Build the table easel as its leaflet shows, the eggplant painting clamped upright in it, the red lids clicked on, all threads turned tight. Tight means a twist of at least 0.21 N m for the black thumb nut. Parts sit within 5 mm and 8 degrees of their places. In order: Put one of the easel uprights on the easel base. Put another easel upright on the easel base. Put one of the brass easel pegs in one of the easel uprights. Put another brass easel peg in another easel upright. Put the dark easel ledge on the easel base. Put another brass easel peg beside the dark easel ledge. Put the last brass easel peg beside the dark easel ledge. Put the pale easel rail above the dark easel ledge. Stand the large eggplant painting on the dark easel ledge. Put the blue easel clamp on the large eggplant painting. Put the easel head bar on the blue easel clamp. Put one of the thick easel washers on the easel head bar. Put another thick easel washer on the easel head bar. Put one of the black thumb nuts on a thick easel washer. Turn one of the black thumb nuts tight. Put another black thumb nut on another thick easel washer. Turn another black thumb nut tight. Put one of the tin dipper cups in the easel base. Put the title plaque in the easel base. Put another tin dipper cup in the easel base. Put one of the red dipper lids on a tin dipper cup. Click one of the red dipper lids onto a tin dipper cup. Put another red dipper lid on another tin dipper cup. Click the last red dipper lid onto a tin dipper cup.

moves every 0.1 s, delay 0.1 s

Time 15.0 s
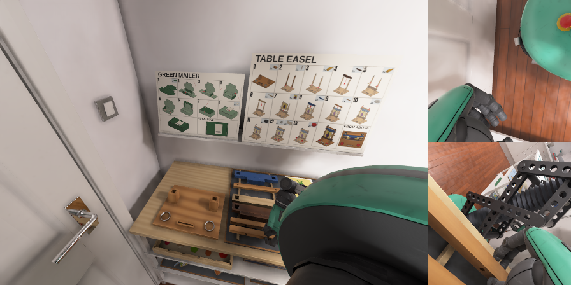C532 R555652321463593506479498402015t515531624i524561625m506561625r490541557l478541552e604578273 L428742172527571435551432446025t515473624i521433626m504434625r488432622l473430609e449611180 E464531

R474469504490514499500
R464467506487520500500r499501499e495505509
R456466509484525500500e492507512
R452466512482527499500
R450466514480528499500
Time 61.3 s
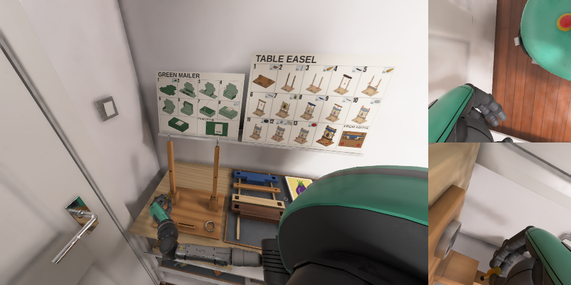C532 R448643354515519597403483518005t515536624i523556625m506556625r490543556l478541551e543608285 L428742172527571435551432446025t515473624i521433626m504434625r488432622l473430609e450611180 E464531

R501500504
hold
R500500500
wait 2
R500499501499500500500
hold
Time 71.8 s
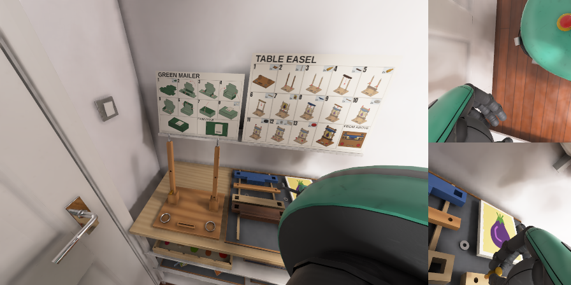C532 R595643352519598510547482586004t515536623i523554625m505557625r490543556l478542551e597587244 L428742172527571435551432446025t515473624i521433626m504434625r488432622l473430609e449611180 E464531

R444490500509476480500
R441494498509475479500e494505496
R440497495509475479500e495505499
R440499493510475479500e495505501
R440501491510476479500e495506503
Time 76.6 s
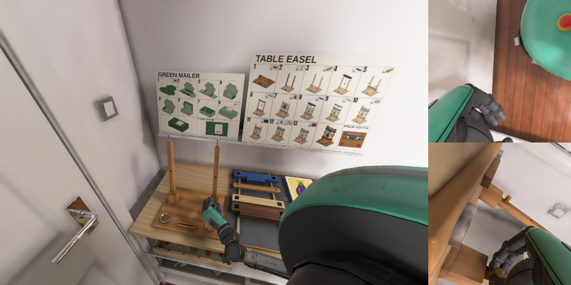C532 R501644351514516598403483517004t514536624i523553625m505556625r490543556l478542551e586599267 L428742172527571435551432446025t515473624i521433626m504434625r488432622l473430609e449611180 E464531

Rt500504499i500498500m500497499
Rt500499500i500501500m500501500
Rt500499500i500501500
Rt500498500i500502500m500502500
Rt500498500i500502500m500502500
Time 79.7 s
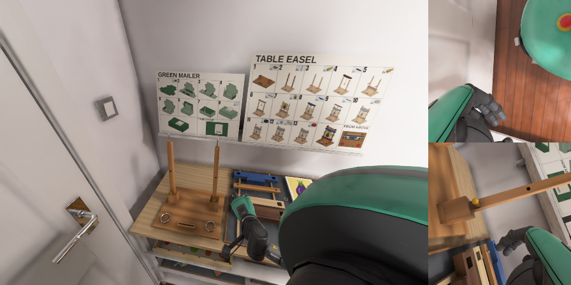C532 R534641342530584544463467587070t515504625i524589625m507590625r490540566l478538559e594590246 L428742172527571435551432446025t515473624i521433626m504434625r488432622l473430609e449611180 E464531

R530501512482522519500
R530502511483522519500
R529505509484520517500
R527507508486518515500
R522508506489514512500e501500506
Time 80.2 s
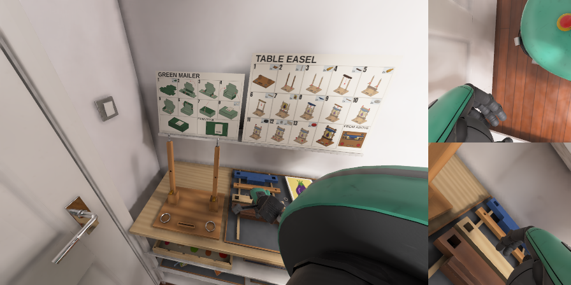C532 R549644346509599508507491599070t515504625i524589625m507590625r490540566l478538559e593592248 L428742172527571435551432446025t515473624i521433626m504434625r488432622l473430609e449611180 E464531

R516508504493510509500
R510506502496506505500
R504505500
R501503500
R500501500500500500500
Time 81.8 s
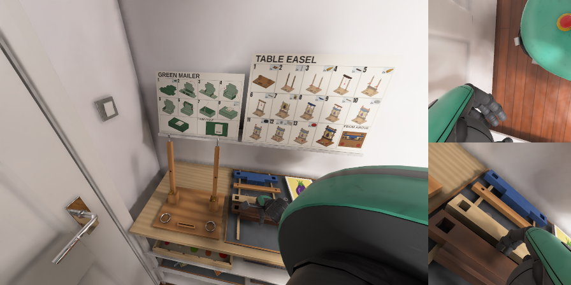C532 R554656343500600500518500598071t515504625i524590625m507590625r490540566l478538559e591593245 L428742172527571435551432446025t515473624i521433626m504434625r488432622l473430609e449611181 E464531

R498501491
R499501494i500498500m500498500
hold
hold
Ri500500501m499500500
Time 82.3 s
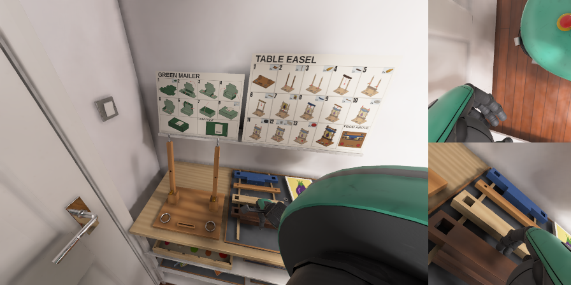C532 R553656341500600500518500598070t515504625i524589625m506589625r490540566l478538559e591593243 L428742172527571435551432446025t515473624i521433626m504434625r488432622l473430609e449611181 E464531

R500499501500500501500i500501500m500501500
R501500501501500504500
R502501500501500507500
R503502500502500511500
R504502501503500515500
R504503500502500514500
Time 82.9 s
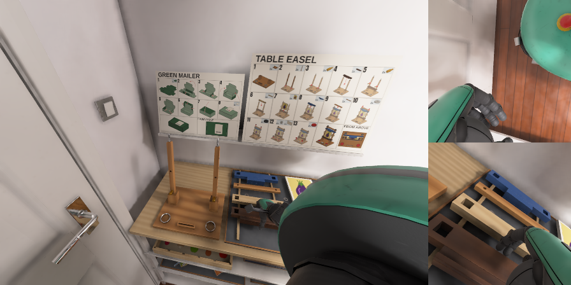C532 R553657341487599503518500598071t515504625i524590625m506590625r490540566l478538559e593590240 L428742172527571435551432446025t515473624i521433626m504434625r488432622l473430609e449611181 E464531

R503503501502500510500
R501504501501500505500
R500504500
hold
hold
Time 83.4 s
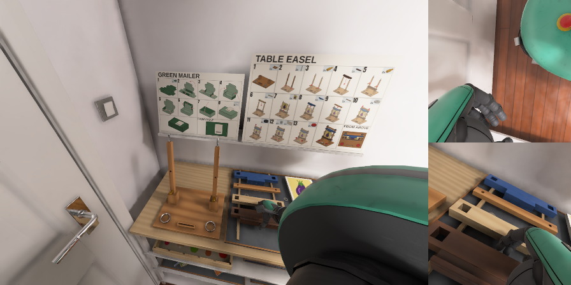C532 R554659341475597504518500598071t515504625i524590625m506590625r490540566l478538559e594588240 L428742172527571435551432446025t515473624i521433626m504434625r488432622l473430609e449611181 E464531

R500500500
hold
Rt500502500i500497500m500497500
Rt500504500i500495500m500495500
Ri500495500m500495500
Rt500504500i500495500m500495500
Rt500504500i500495500m500495500
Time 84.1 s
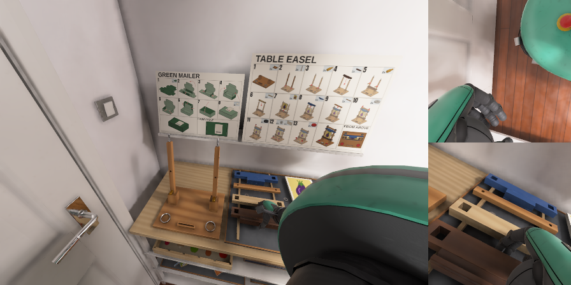C532 R554659341475597505518500598062t515508625i524584625m506584625r490540566l478538559e594588240 L428742172527571435551432446025t515473624i521433626m504434625r488432622l473430609e449611181 E464531

Ri500495500m500495500
Ri500499500m500499500
Rt500511499i499496500m500496499r500500498l501501499
Rt501519498i499493499m500493498r500500497l501501497
Rt501519498i499491499m500492498
Rt501520498i500489499m500489498r500500497l501500497
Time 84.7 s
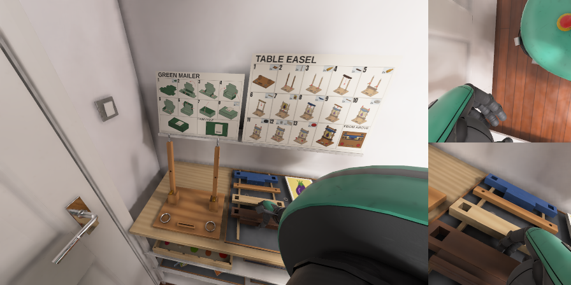C532 R554659341475597504518500598057t515510624i523582625m507582625r490540563l479539556e594588240 L428742172527571435551432446025t515473624i521433626m504434625r488432622l473430609e449611181 E464531

Rr500500497
Rl500500498
Rr500500497l500500498
hold
Rr500501497l500501498
R500497500
R499494500
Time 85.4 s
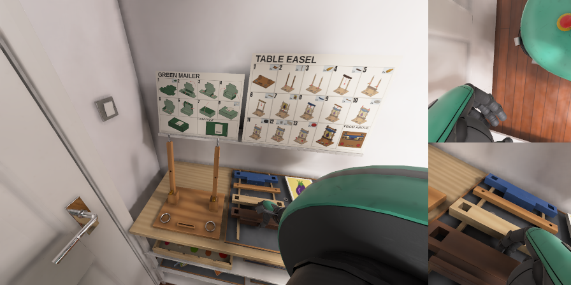C532 R554659341475597504518500598057t515510624i524582625m507582625r490541558l479540553e594588240 L428742172527571435551432446025t515473624i521433626m504434625r488432622l473430609e449611181 E464531

R499488500500500501500i499490499m499490498r500501498l500501499
R497482500e508492501
R492474500499499501500
R485467500497498502500t502520497r499502499l500501499
R478463500495498504500
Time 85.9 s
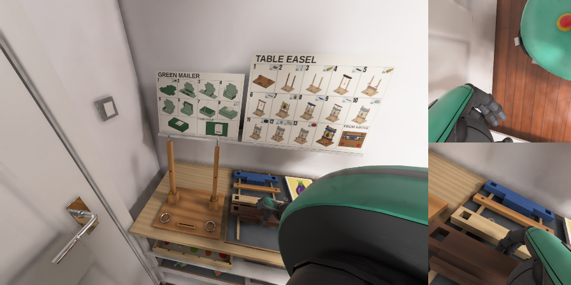C532 R551649341473596503517502599057t515510624i524582625m506582625r490542556l478541551e598584241 L428742172527571435551432446025t515473624i521433626m504434625r488432622l473430609e449611181 E464531

R470461500494497505500
R464459501494496506500
R461458501494496506500
R460457502494496506500e502505536
R460457502494497506500e500504542
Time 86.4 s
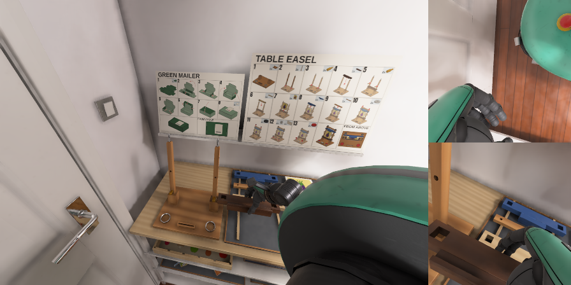C532 R533628341464593491510513599057t515510624i524582625m506582625r490543556l478542550e600586255 L428742172527571435551432446025t515473624i521433626m504434625r488432622l473430609e449611180 E464531

R460456503495497506500e496504545
R460456504496497506500e493503548
R460456505497497506500e490500552
R461456506497498505500e488495555
R462455508498499504500
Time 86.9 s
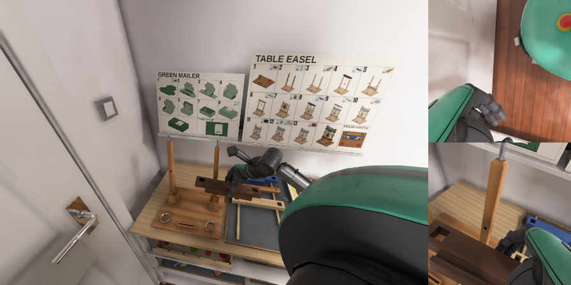C532 R511604342455588482503522598057t515510624i524582625m506582625r490543556l478542550e596586282 L428742172527571435551432446025t515473624i521433626m504434625r488432622l473430609e450611180 E464531

R463455510499499504500
R464456513
R466457515500500502500
R469458519501501501500
R471460522502502499500
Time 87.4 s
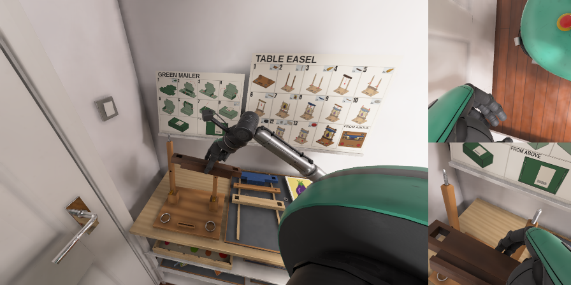C532 R491581349452585479501524597057t515510624i524582625m506582625r490543556l478542550e583574311 L428742172527571435551432446025t515473624i521433626m504434625r488432622l473430609e449611180 E464531

R474463528502503497500
R477466536502504494500
R482473539502504491500
R487481538502504490500
R493491533502504491500
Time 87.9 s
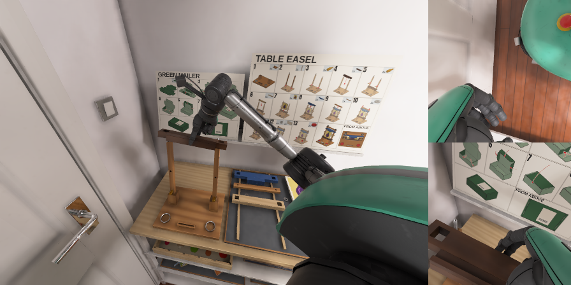C532 R480565366462591484509521597057t515510624i524582625m506582625r490543556l478542550e559565327 L428742172527571435551432446025t515473624i521433626m504434625r488432622l473430609e450611180 E464531

R498498526501503492500
R501502516501502495500
R501503507501501498500
R500503502
hold
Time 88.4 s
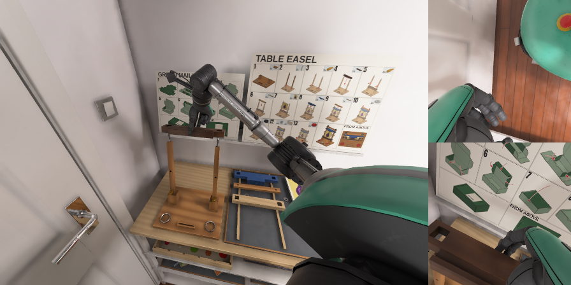C532 R479565376471595486515519597057t515510624i524582625m506582625r490543556l478542550e554562329 L428742172527571435551432446025t515473624i521433626m504434625r488432622l473430609e449611180 E464531

hold
hold
hold
R500500498
R499502497
R499507496
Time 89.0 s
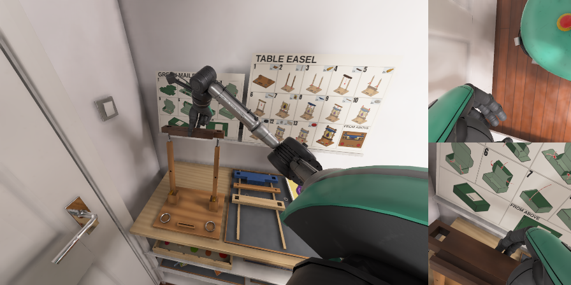C532 R478566376471595486515519597057t515510624i524582625m506582625r490543556l478542550e554563329 L428742172527571435551432446025t515473624i521433626m504434625r488432622l473430609e449611180 E464531

R499511495
R499514495
R499515496
R500515497500501499500
R500513497
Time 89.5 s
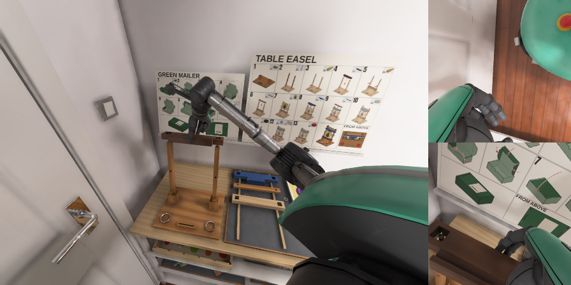C532 R478574374472595486516519597057t515510624i524582625m506582625r490543556l478542550e557566327 L428742172527571435551432446025t515473624i521433626m504434625r488432622l473430609e449611180 E464531

R499512497500500500500
R499512497
R500516497
R500521496
R499528494
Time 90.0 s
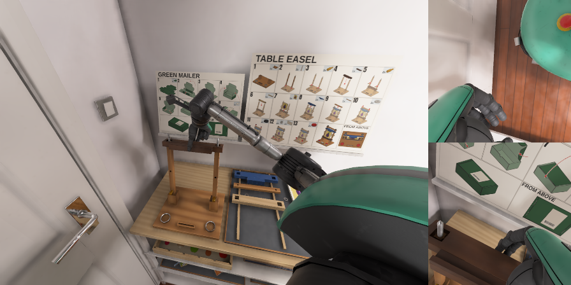C532 R478583372472595486516519597057t515510624i524582625m506582625r490543556l478542550e559570325 L428742172527571435551432446025t515473624i521433626m504434625r488432622l473430609e449611180 E464531

R498533493
R499536492
R499536492
R499536492
R499536493
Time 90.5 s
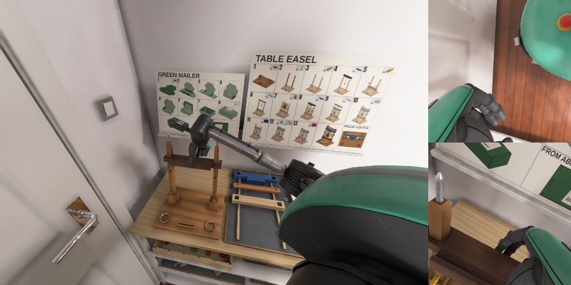C532 R477603368472595486516519597057t515510624i524582625m506582625r490543556l478542550e563577320 L428742172527571435551432446025t515473624i521433626m504434625r488432622l473430609e449611180 E464531

R499537493
R498537492e506508492
R498536492501499500500
R499535492
R499536492500500500500
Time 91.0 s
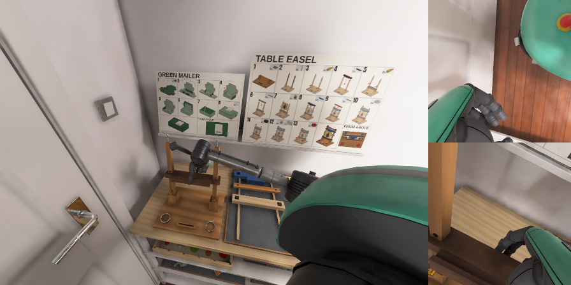C532 R476623364472595487515518597057t515510624i524582625m506582625r490543556l478542550e566582315 L428742172527571435551432446025t515473624i521433626m504434625r488432622l473430609e449611180 E464531

R499534493
R498528494
R499520495
R499512496
R499506497
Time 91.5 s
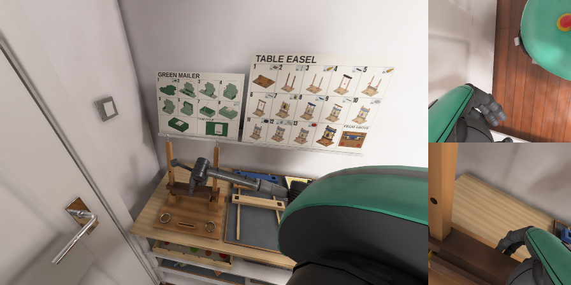C532 R476637362472595487516518597057t515511624i524582625m506582625r490543556l478542550e566587312 L428742172527571435551432446025t515473624i521433626m504434625r488432622l473430609e449611180 E464531

R499502498
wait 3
Rt501510500i499494500m500494500
Rt501500500i500499500m500499500
Rt500499500i500501500m500501500
Rt500498500i500501500m500501500
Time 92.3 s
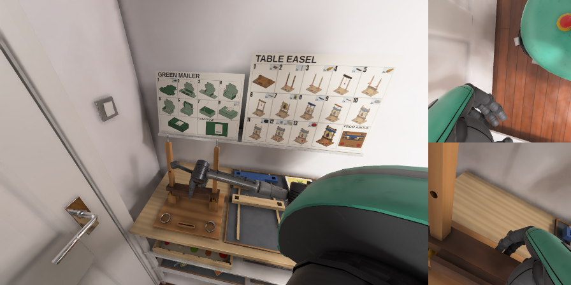C532 R476638361472595487516518597059t515509624i524584625m506583626r490543556l478542550e565587311 L428742172527571435551432446025t515473624i521433626m504434625r488432622l473430609e449611180 E464531

Rt500498500i500502500m500502500
Rt500497500i500502500m500502500
Rt500492500i500508500m500508500r500498504l500498503
R500500500t500491500i500512500m500512499l500499503
Ri500508500m500508499r500498507l501498506
Ri500502500m500503500r500500504l501499503
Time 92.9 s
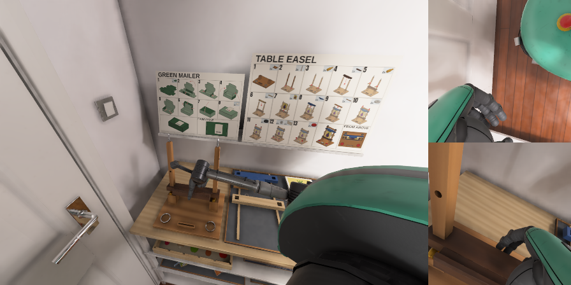C532 R475638361472595487516518597080t515500624i524596625m506595625r490541559l478541553e565587312 L428742172527571435551432446025t515473624i521433626m504434625r488432622l473430609e449611181 E464531

Rm500499500r500500504
Rl500500502
Ri500499500m500499500r500500502
Rr500500502
Rl501500502
Rr500499501
Rr500499501
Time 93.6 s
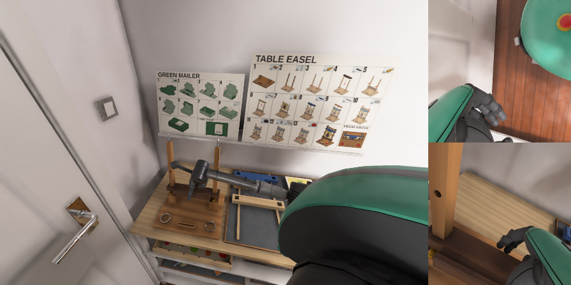C532 R475638361472595487516518597082t515498624i524595625m506595625r490541566l479539559e565587312 L428742172527571435551432446025t515473624i521433626m504434625r488432622l473430609e449611181 E464531

R500498500t500507500i500495500m500494500
R501496501t500512500i500489500m500489500
R502492500t500513500i500488500m500488500
R503488498t500512500i500488500m500488500
R503484493t500511500i500502500m500501500
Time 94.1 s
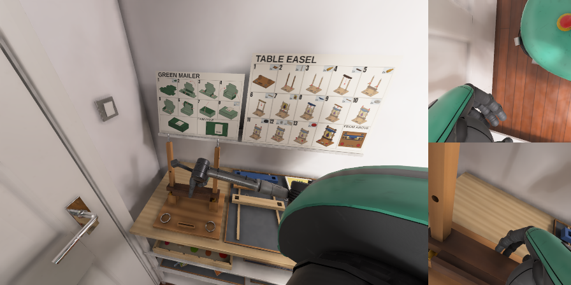C532 R476635361472595487516518597059t515511624i524584626m506585626r490540566l479540559e567586312 L428742172527571435551432446025t515473624i521433626m504434625r488432622l473430609e449611180 E464531

R502482486t500502500i500499500m500497499
R500481477497501500500t500505500i500497500m500494499r500500498l500500499e506495502
R498482471493502501500t500504499m500493499r500500497l500500498
R498481469488504502500t500507499i500494499m500494499r500500497l500500497
R500480469483506502500t500501500i500497500m500497501r500500502l500499501
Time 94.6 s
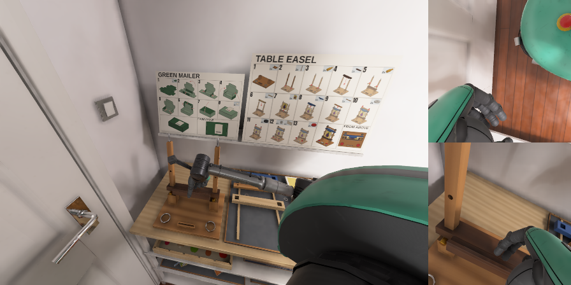C532 R476625349470593479519527594043t515520624i524578625m506578624r490540564l479540557e569584313 L428742172527571435551432446025t515473624i521433626m504434625r488432622l473430609e449611181 E464531

R506479471477508503500t500502501i500493500m500493501
R513479473473509504500i500490501m500490501r500500502
R524481477472509505500t500503500i500495500m500495500
R535485480473509505500t500504500i500495500m500495500
R545490484477509505500t500504500
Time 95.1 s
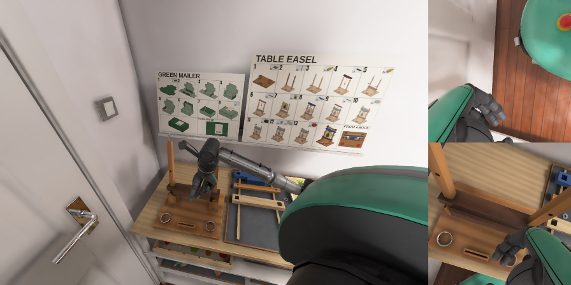C532 R486614334457572446528567568031t515523624i524569626m506569625r490540566l478539559e576583309 L428742172527571435551432446025t515473624i521433626m504434625r488432622l473430609e450611180 E464531

R552496488482508505500t500504499i500496499m500497499
R556500492487505504500t501512497i499493498m500493498r500500497l501501498
R557504497492503502500t500501500i500499500m500499500r500501500l501500500e541485466
R557507500497502502500i500502501m500502501r500500501e530497460
R558510502500501501500
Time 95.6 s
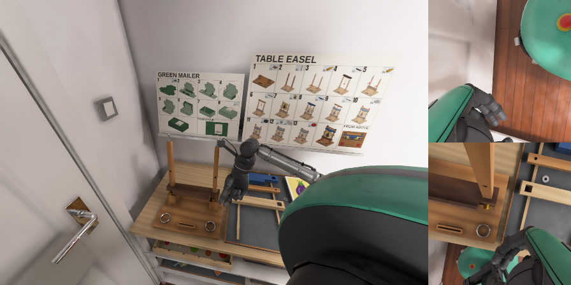C532 R514613330446557438529581551022t516529624i523565625m506565625r490540566l479539559e598576292 L428742172527571435551432446025t515473624i521433626m504434625r488432622l473430609e450611180 E464531

R559512504502500500500l500500501
R559513506504500500500
R559515507506499499500
R559515507507498498500
R558516508508497498500
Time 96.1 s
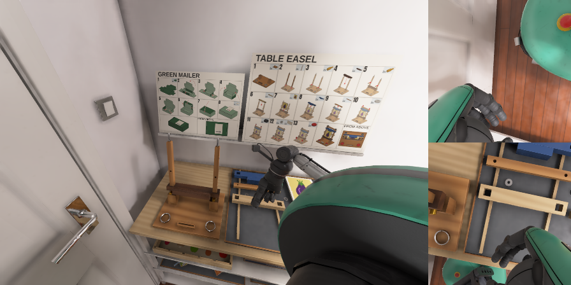C532 R546620333447562443528577558025t515527624i523566626m506567625r490540566l479539560e604579271 L428742172527571435551432446025t515473624i521433626m504434625r488432622l473430609e450611180 E464531

R558516509510497498500
R558517510511496497500
R557517510512495496500e503496478
R556517510514495495500e502496480
R556517510515494495500
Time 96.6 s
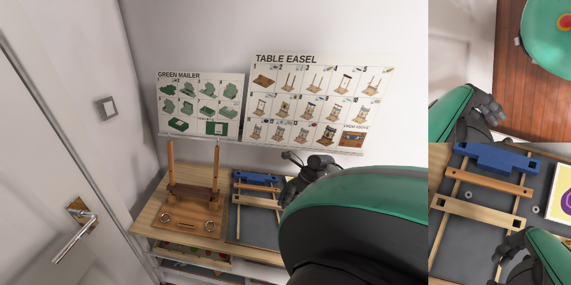C532 R576630339454576454526561575025t515527624i523567626m506567625r490540566l479539560e606578259 L428742172527571435551432446025t515473624i521433626m504434625r488432622l473430609e449611180 E464531

R556518509516492494500
R556518509517491492500
R553516509519490490500
R549515509520488487500
R544513507520487485500
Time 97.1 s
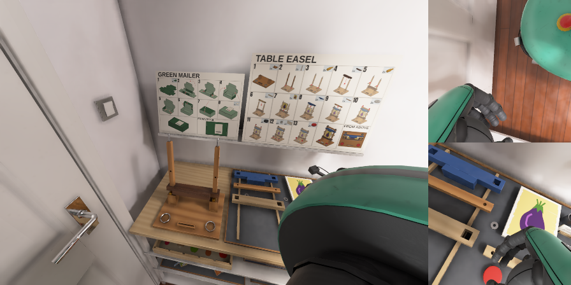C532 R606639345474593475518530594025t515527624i523567626m506567625r490540566l479539560e604579251 L428742172527571435551432446025t515473624i521433626m504434625r488432622l473430609e449611180 E464531

R536513505519487485500
R527513503517488486500
R517511501513491489500
R509509500508494492500
R504507500504497496500
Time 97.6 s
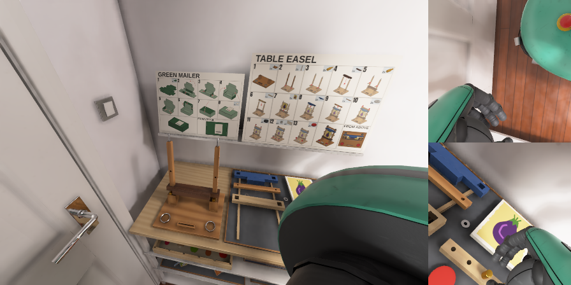C532 R619645347498600498503502600025t515527624i523567626m506567625r490540566l479539560e601582244 L428742172527571435551432446025t515473624i521433626m504434625r488432622l473430609e449611180 E464531

R502505500502499498500
hold
hold
hold
R500505502
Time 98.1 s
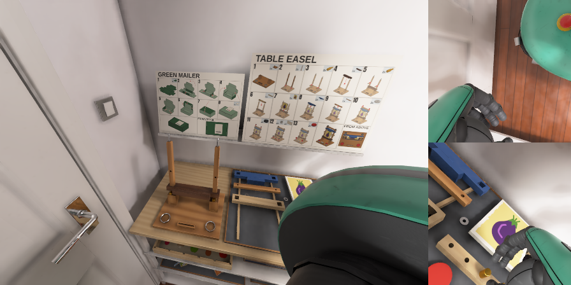C532 R620646347500600500502500600025t515527624i523567626m506567625r490540566l479539560e600583244 L428742172527571435551432446025t515473624i521433626m504434625r488432622l473430609e449611180 E464531

R500511503
R500516503500499500500
R500518502
R499514502
R499508500
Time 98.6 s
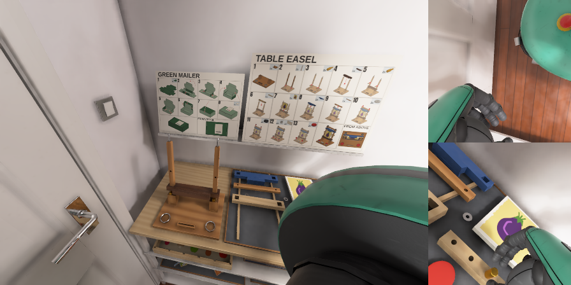C532 R620654349500600500501500600025t515527624i523567626m506567625r490540566l479539560e599585247 L428742172527571435551432446025t515473624i521433626m504434625r488432622l473430609e449611180 E464531

R500503500
hold
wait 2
Rt500505500i500494500m500495500
hold
Rt500505500i500494500m500495500
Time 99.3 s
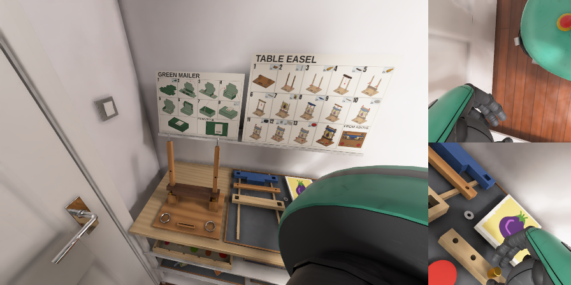C532 R620655349500600500501500600018t515530624i524562626m506564626r490540566l479539560e599586247 L428742172527571435551432446025t515473624i521433626m504434625r488432622l473430609e449611180 E464531

Rt500504500i500494500m500494500
Rt499504500i500494500m500495500
Rt499504500i500494500m500494500
Rt499500500i500493500m500494500
Rt501504499i500497499m500498499
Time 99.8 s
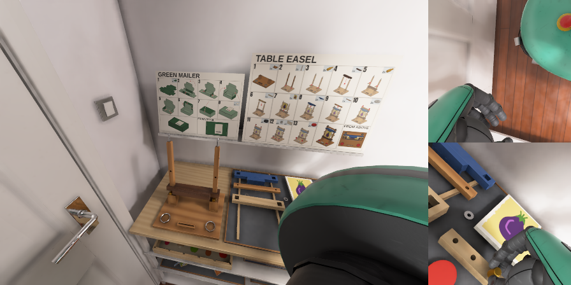C532 R620655349500600500501500600008t515533625i524555627m506557626r490540566l479539560e599586247 L428742172527571435551432446025t515473624i521433626m504434625r488432622l473430609e449611180 E464531

Rt502511496i499496497m500496497r500500498l500501498
Rt502518494i498494496m499494496r500500497l501500497
Rt502516494r500500497l501500497
Rt501513496r500500497l501500497
Rr500500497
